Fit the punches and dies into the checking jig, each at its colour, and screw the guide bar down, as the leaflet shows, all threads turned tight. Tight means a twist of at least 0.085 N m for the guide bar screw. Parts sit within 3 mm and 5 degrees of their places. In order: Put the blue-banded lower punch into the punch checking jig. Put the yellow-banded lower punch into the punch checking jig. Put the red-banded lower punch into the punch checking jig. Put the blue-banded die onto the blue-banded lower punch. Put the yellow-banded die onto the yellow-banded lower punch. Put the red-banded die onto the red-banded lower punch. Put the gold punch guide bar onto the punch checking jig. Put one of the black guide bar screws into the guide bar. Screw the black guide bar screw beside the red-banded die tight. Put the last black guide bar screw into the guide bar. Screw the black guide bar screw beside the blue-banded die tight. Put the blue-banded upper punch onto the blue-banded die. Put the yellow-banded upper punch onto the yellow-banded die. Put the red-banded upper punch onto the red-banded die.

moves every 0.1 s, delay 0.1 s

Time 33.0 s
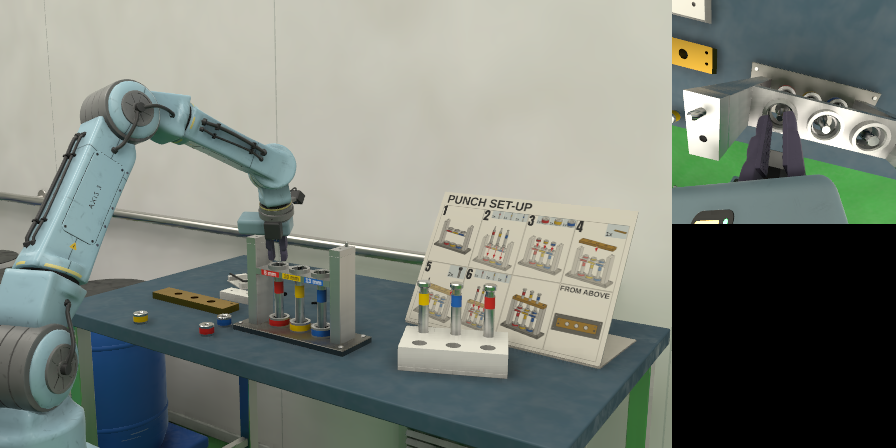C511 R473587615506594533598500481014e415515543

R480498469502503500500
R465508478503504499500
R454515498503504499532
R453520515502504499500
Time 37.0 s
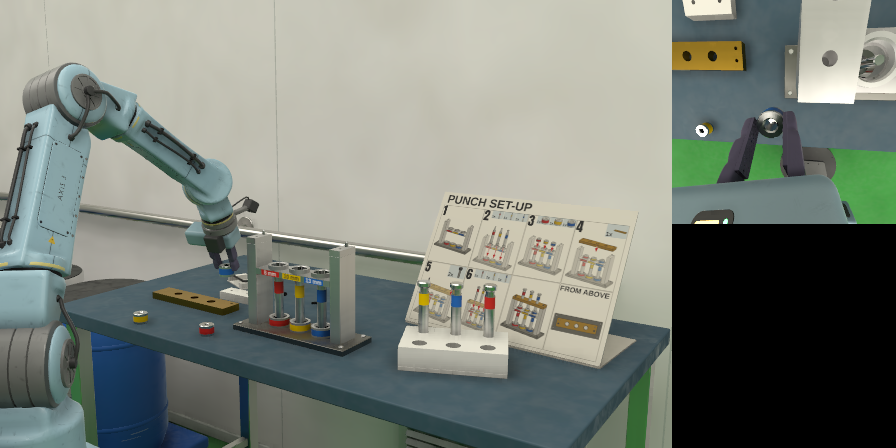C511 R450594614517590539592500460029e396510538

R545481474500504500500
R548484478500504500500e523498492
R549488483500504500500
R551492485500504500500
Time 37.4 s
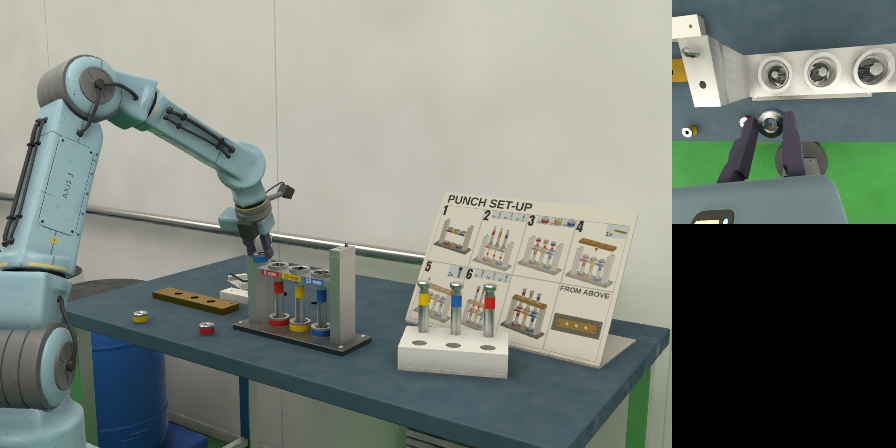C511 R473585602520590538589500454029e407508533

R550497488500503500500
R548500491500503500500
R541503494500503500500
R533505496500503500500
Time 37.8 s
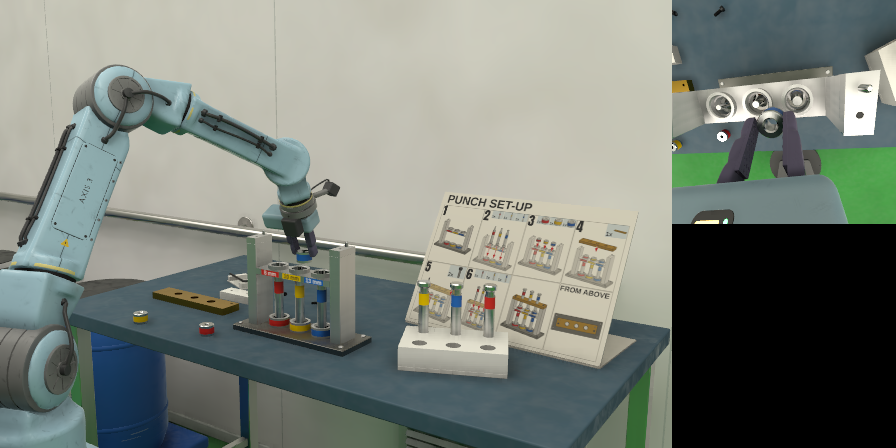C511 R491584599521591537587500450029e415511536

R519503498
R506501499
hold
hold
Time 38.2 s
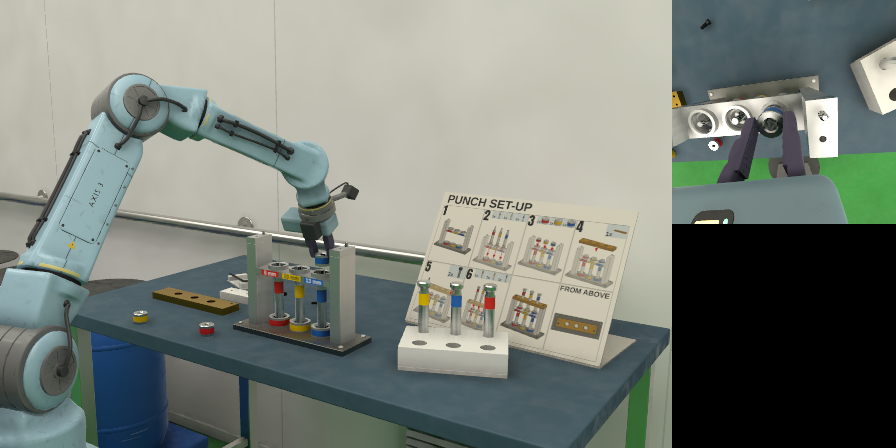C511 R498586598522591536586500448029e421514538

R499503500500500499500
R497505500
R498506500500500499500
R499505500
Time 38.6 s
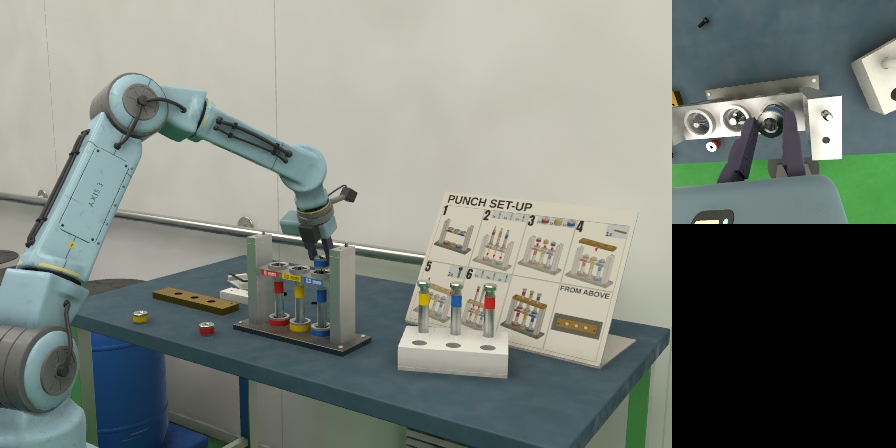C511 R497587598523590536586499448029e421514539

R500505500
R500505500
R500506500
R500507500
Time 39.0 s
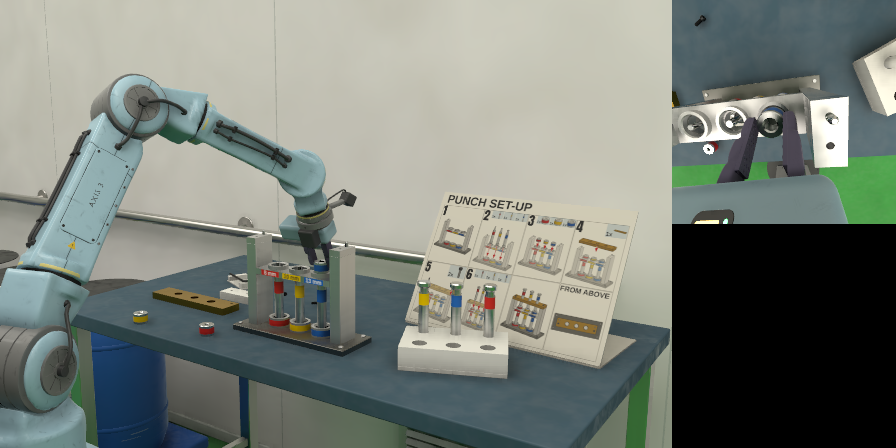C511 R497590598523590536586498448029e421515539

R500505500
hold
hold
R500501500500500500510
R500501500500500500506
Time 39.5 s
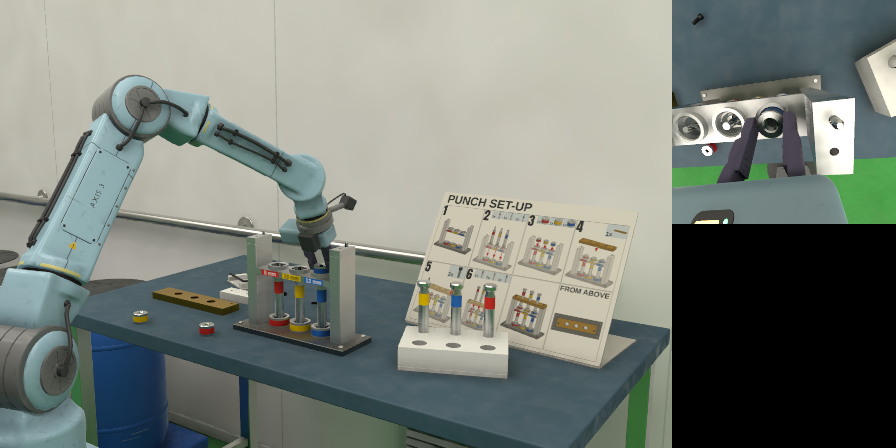C511 R497591598523590536586499448029e421515540

hold
hold
hold
hold
R501486499
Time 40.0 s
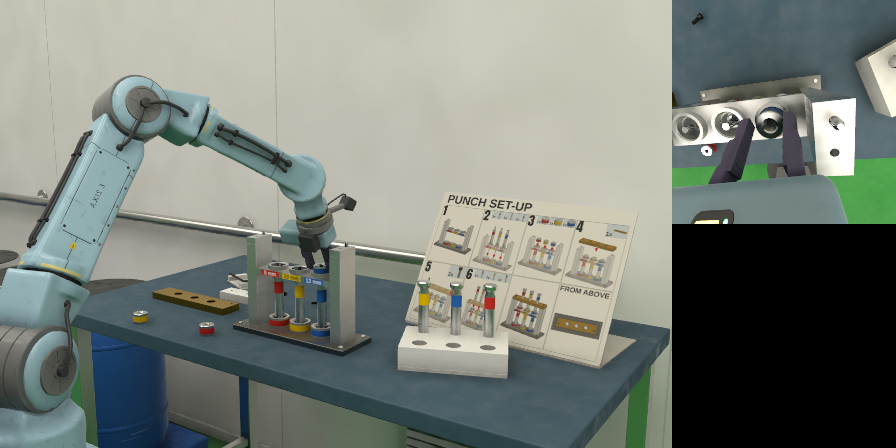C511 R497591598523590536586499448035e421515540

R499475499500499500500
R486478502499495500500
R471491507499490500500
R459501511499488500500
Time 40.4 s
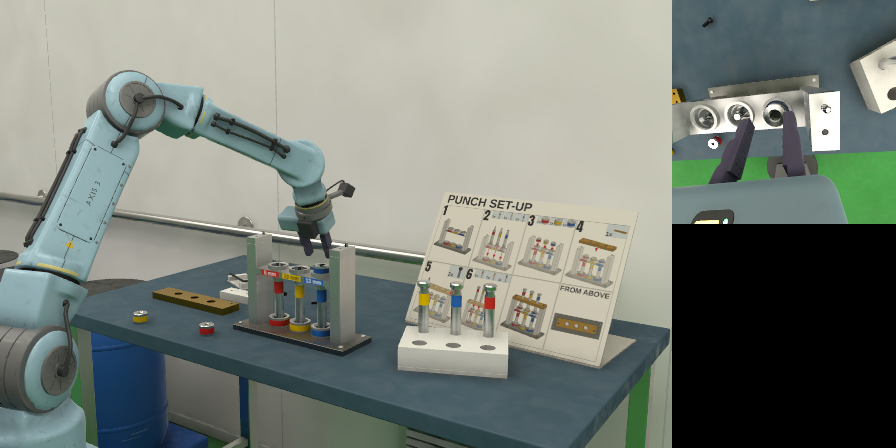C511 R495584598522590536587498451035e419513537

R452507512499488501500
R448512514498488501500
R449514514498488500500
R449517515498487500500
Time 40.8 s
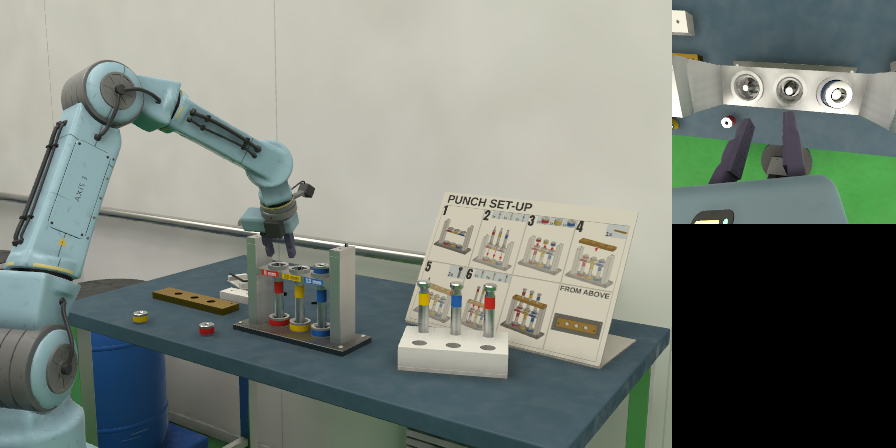C511 R475586603515591538595498467035e411509534

R450517515499488501500
R450518516499488501500
R450518517499488501500
R451519517498487501500
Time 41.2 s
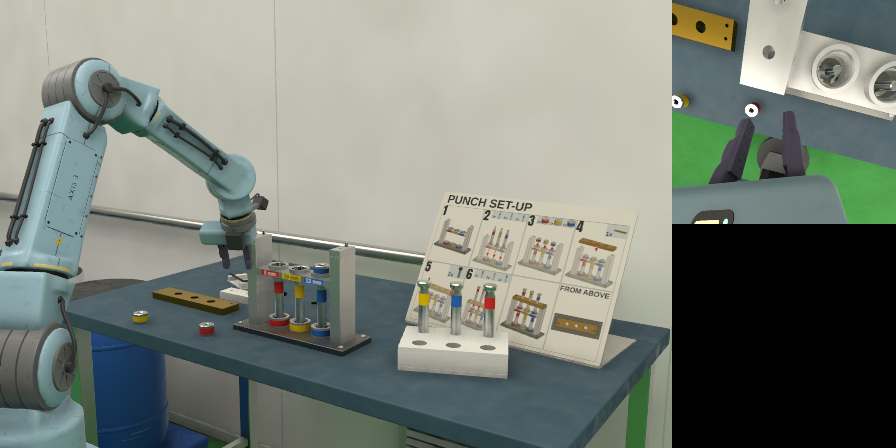C511 R453594610508592539599498486035e405508534

R450519518498487501500
R451518519499488500500
R452518519499488500511
R451519519499488501500
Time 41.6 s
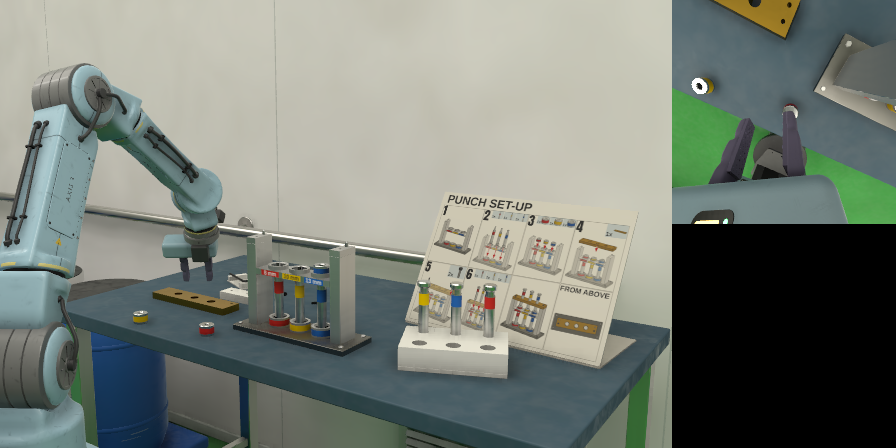C511 R429603618499593537600498507035e398511540

R453518519499488501500
R456517518499487501500
R460515517499488501500e494510515
R467512513499490500500
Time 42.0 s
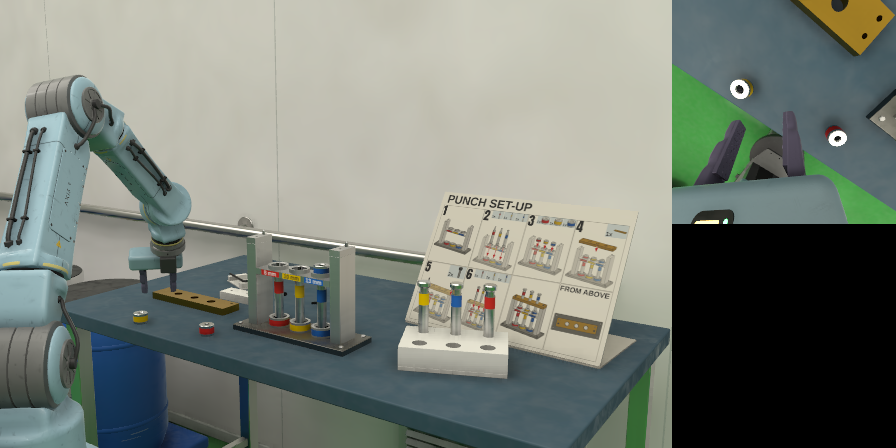C511 R409611626492594534597500525046e393516547

R475509509499493500500
R486505505500496500500
R495502502
hold
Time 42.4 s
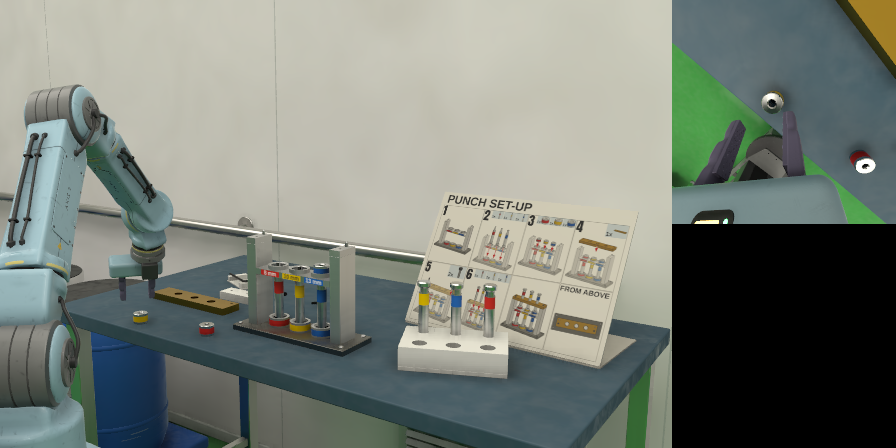C511 R400614629489594532594500534046e391518549

hold
R499511504
R498521508
R498523507
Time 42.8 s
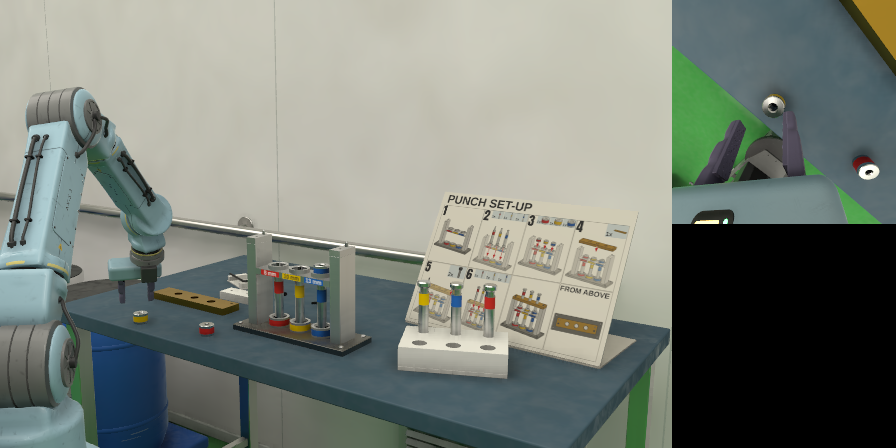C511 R400617630489594532594500534046e391519550

R499517503
R499512501
R499508500
hold
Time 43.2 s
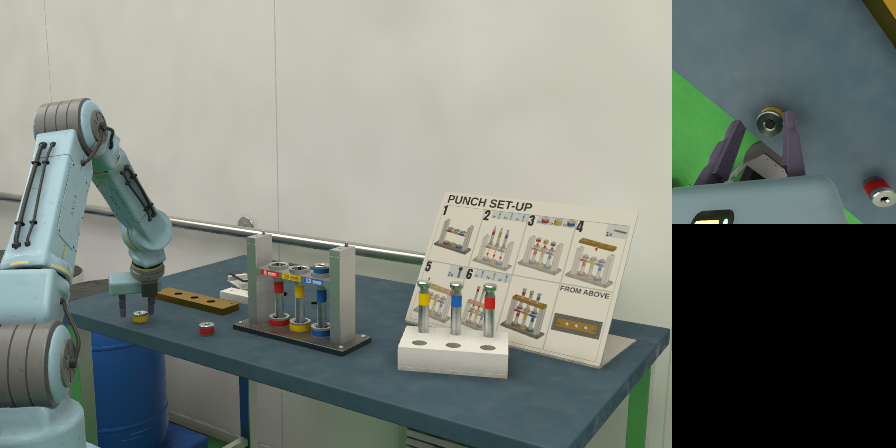C511 R399624632489594532594499534046e392523555

R500501500
R500500500500500501460
R500500500500500501460
R500500500500500500460
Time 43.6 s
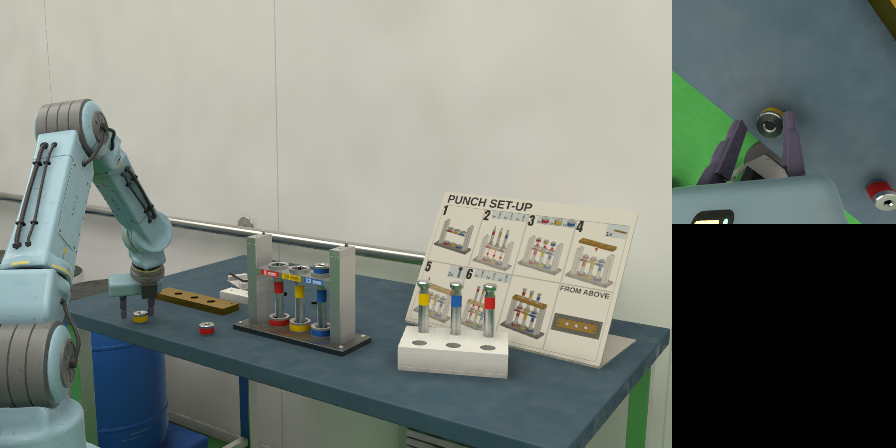C511 R399625632488594533594500534040e392523555

R500500500500500500466
R500500500
hold
hold
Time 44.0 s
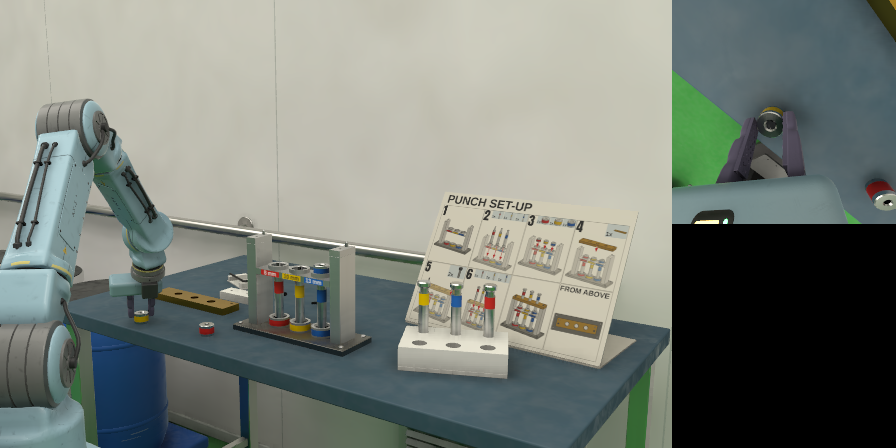C511 R399625632488594533594500534029e392523555

hold
R500492500
R502482499
R513475493500499500500
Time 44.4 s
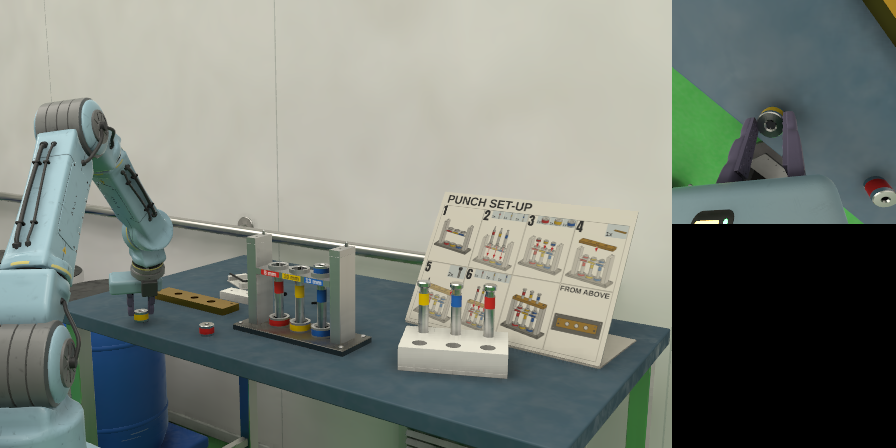C511 R399623632488594532594500534029e392523555

R527474487
R537474482500499500500
R540474480500499500500
R543475478500499500500
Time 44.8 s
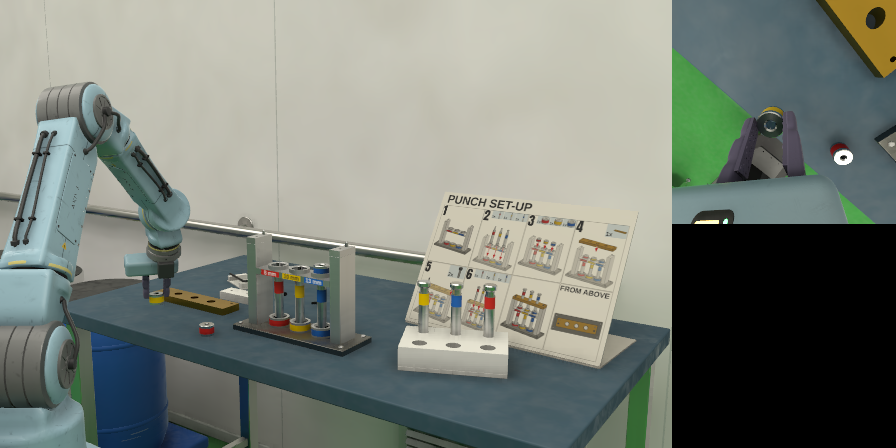C511 R414610625488594533594500535029e399515545

R544476478500499500500
R544477479500498500500
R545477479
R546477480
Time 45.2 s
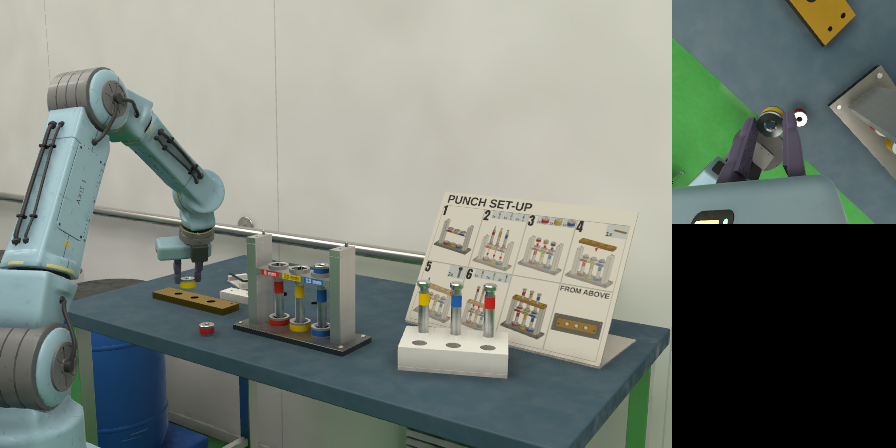C511 R430601617487594532593500537029e405511539

R546478482500499500500
R548479484
R549479486500499500500
R550481492500499500500
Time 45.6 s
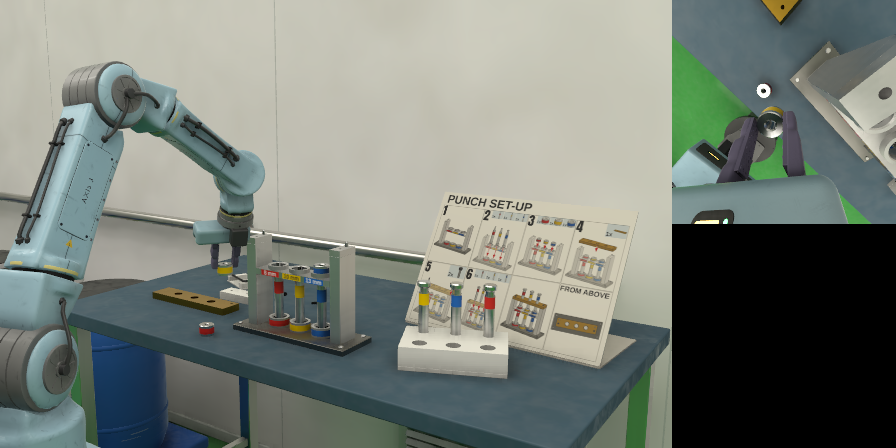C511 R454590608487594532592500539029e415509533

R551484496500498500500
R553487500
R551491503500499500500
R544500505
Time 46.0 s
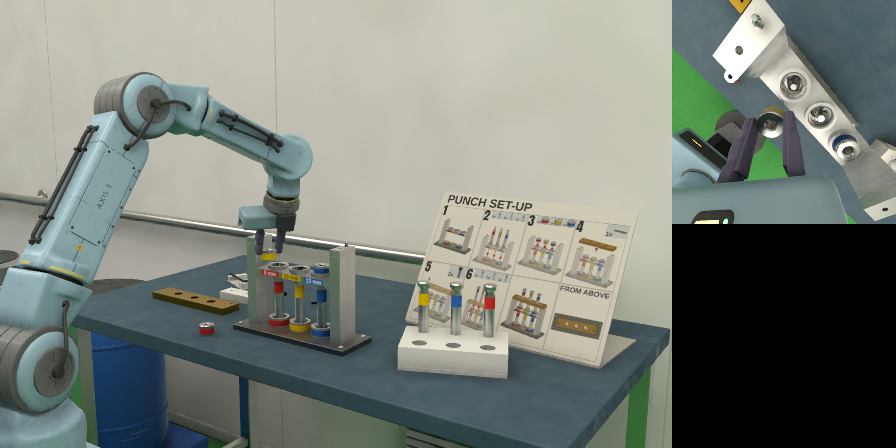C511 R473585608486594531591500540029e424513535

R535507504
R518506502501500500500
R505502501
hold
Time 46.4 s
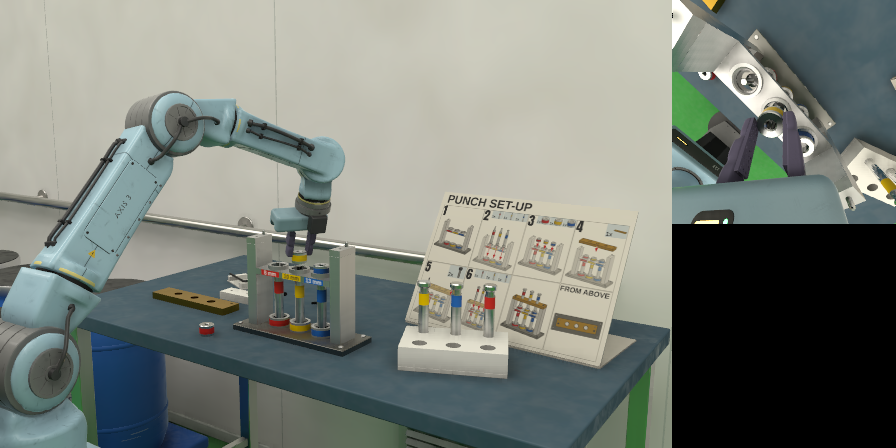C511 R485586609486594532591500541029e434520540

R500500500
hold
R500502500
R500505501500500499500
R500506501
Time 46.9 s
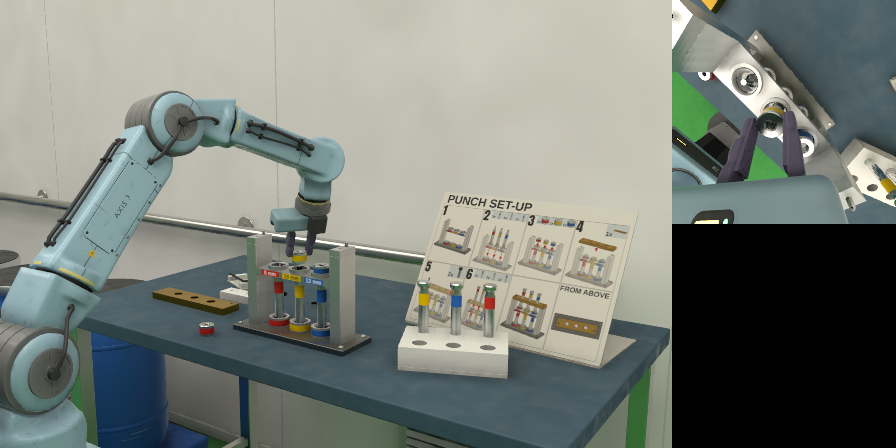C511 R485587609486594532591500541029e434520540

R500505500
R500504500
R500504500
R500506500
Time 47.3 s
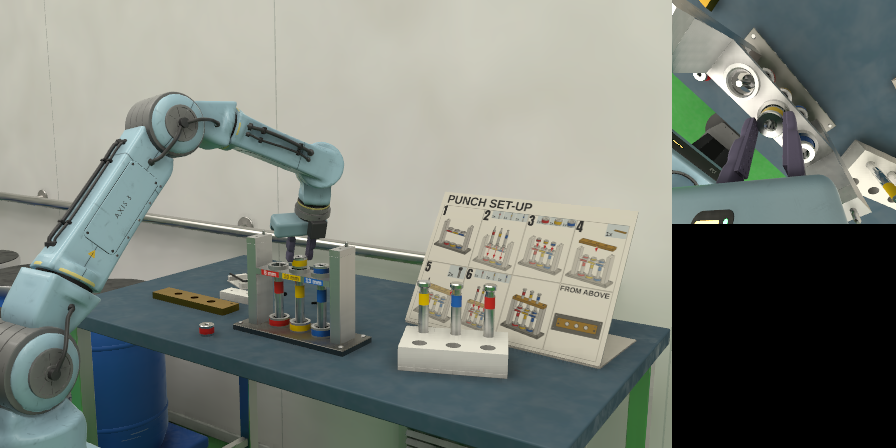C511 R485589610487594532591499541029e434521541

R500507500
hold
hold
R500501500
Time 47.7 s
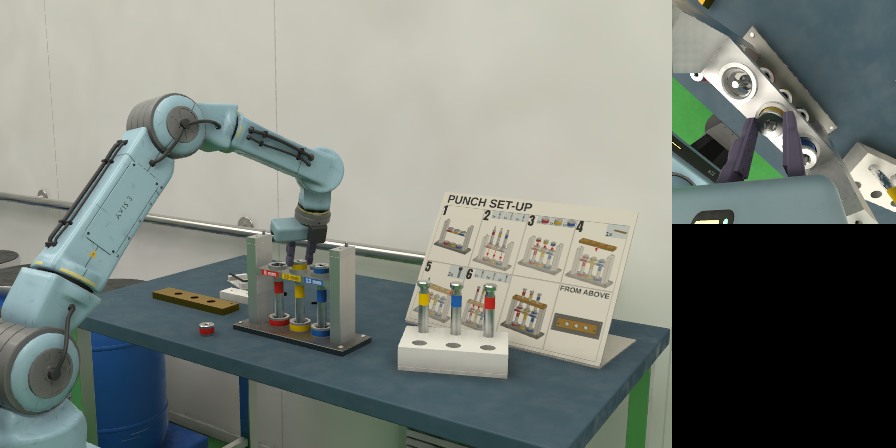C511 R485591610486594532591499541029e434521541

hold
R500501500500500500510
R500501500500500500506
hold
hold
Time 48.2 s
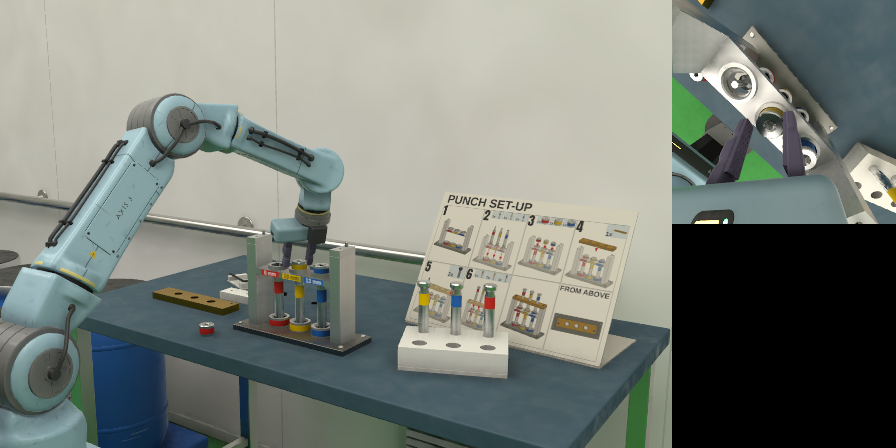C511 R485592610486594532591499541035e434521541

hold
hold
R501487501
R500475501
R492473500500503500500
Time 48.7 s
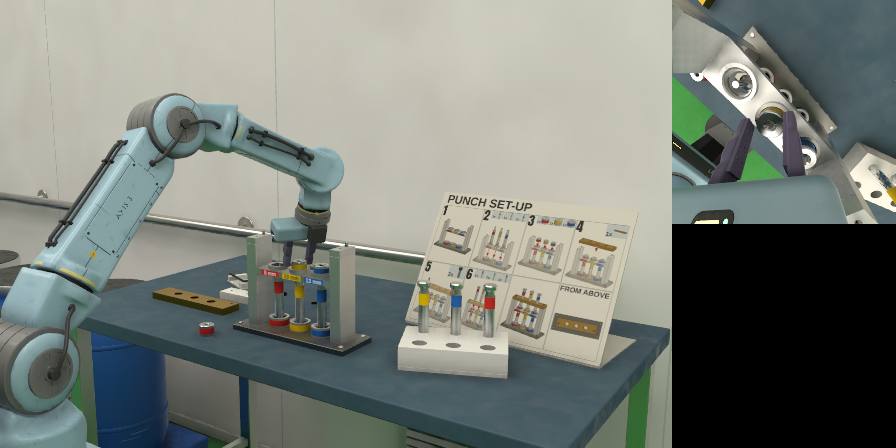C511 R486590610486594532591499541035e434521541

R483480499500506500500
R473491499500508500500
R466502498500508500500
R460512498500508500500
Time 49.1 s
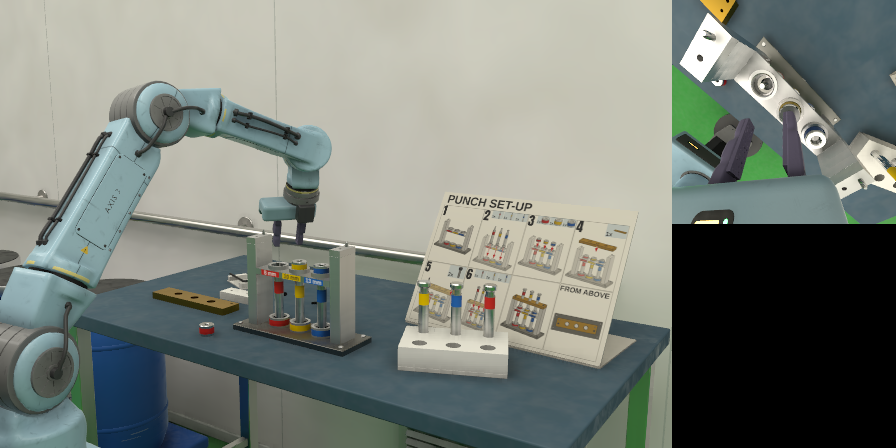C511 R479581609489594533594499534035e427516537

R458518498499508500500
R456524500499508500500
R456528501499507500511
R459531501500507500500
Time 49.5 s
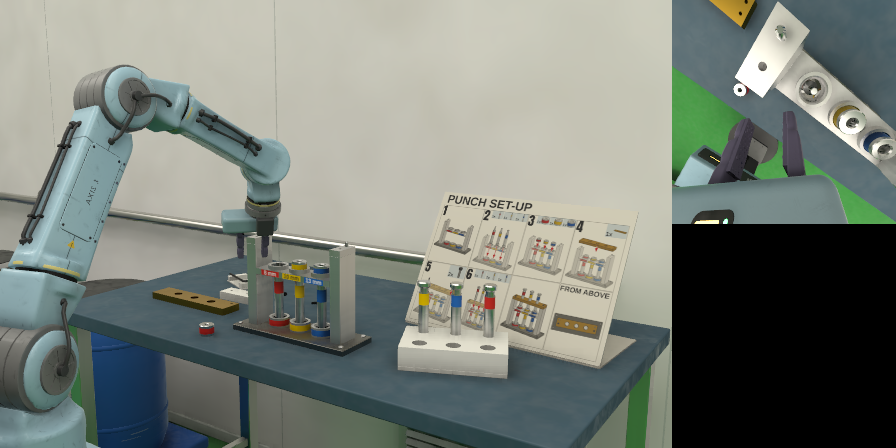C511 R461589609493594534597499522035e415510534

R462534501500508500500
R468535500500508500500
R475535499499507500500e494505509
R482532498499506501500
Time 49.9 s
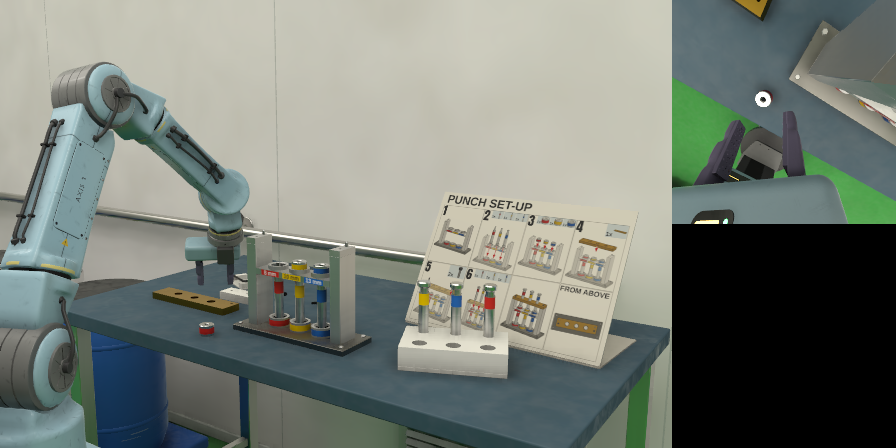C511 R445603609497594534599499511046e408510536

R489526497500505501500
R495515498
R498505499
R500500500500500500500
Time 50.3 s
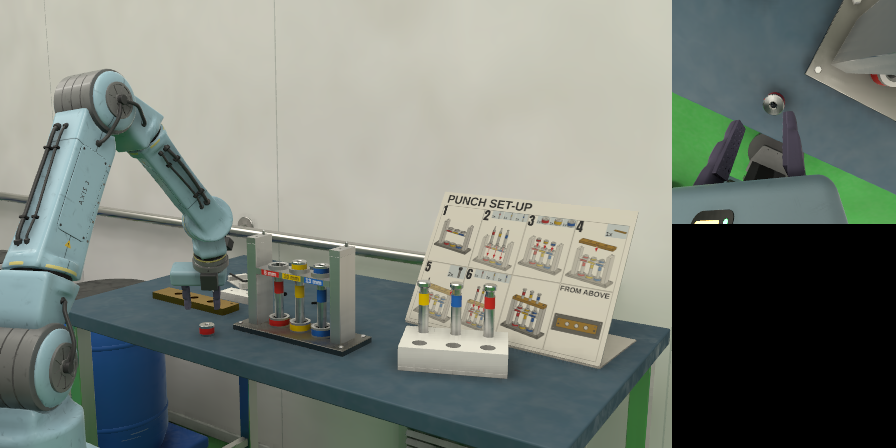C511 R439614608499594534600500504046e408512540

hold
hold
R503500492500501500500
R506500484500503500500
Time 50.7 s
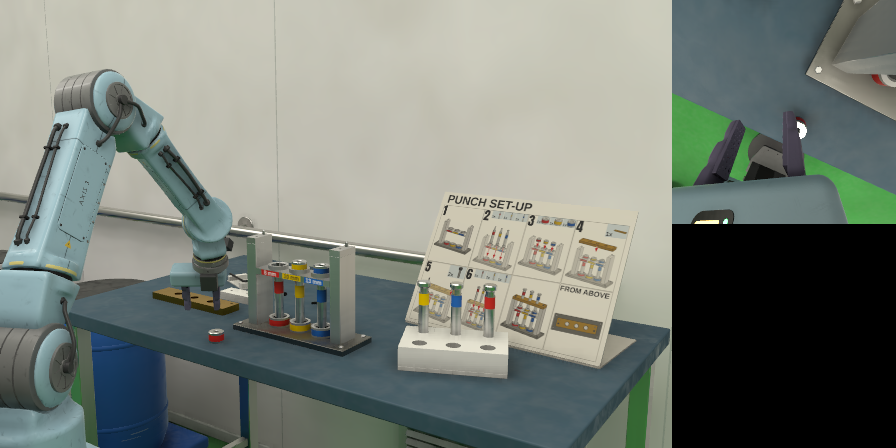C511 R439614608499594534600500504046e407512540

R507500481500503500500
R506500483500502500500
R504501489
R502500496500501500500
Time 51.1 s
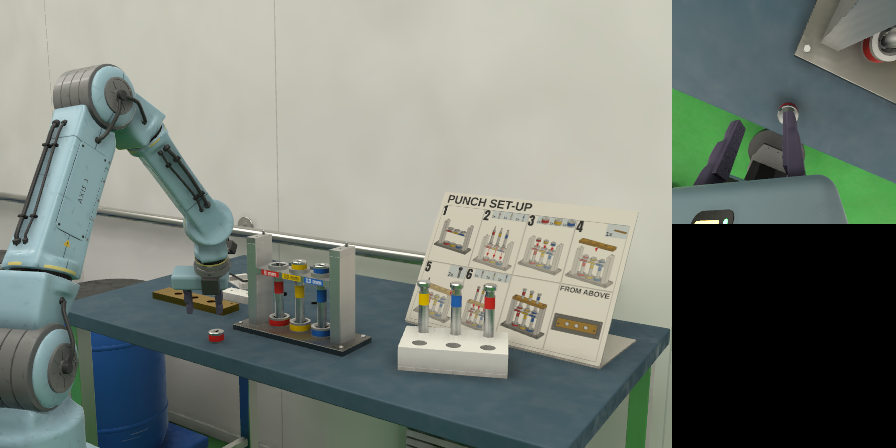C511 R442614600500594534600500500046e409509535

hold
hold
R507500496500502500500
R512500492500503500500
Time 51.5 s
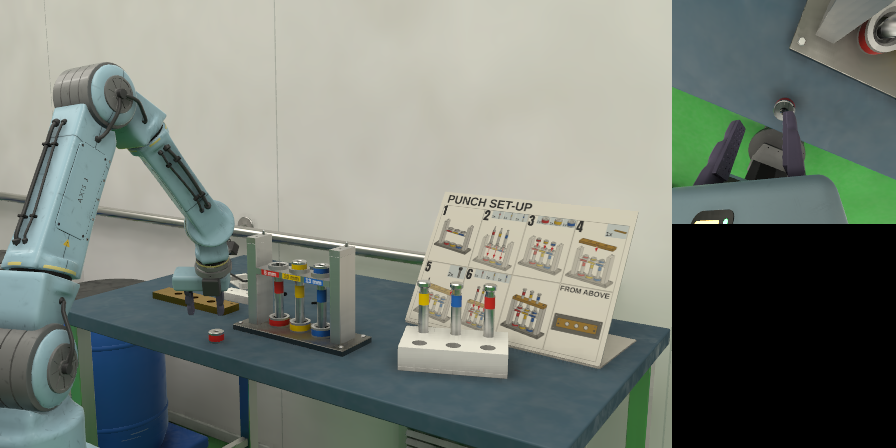C511 R442614600500594534600500499046e409509535

R510500493
R503500498500501500500
hold
hold
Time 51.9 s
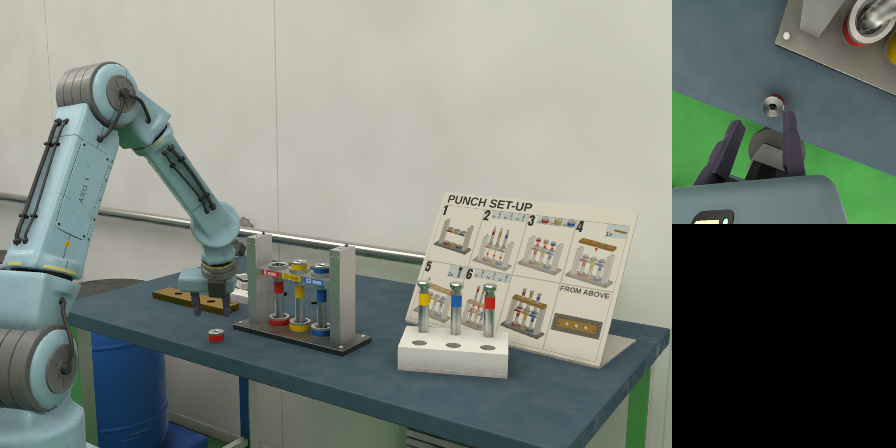C511 R446614598501594534600500496046e410509534

R500511503
R500522506
R500523505
R500516502
